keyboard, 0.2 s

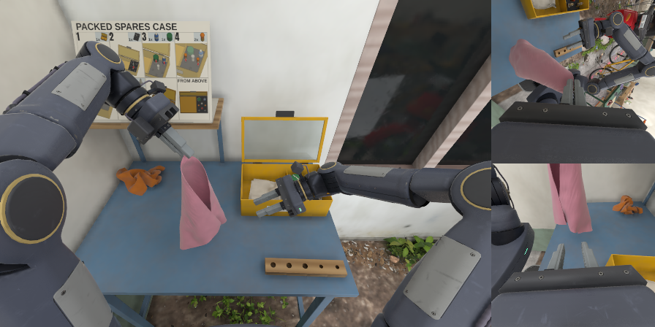R 41 501 372, -90 42 -14, -15 0 99, 33. L -131 286 359, 65 73 -22, 69 -68 -23, 2. Base. Head 0 41. Camera 697, 0 66 75, 100 0 0

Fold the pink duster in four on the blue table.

L> x1
